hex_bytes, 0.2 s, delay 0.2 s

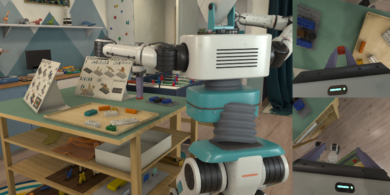R 455 161 1480, 0 100 0, 98 0 19, 128. L -41 315 1492, -1 100 0, -23 0 -97, 30. Base. Camera 394, 0 22 98, 100 2 0

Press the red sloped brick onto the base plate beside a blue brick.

8008008008008008000009926588027FB8149A8D98800800800
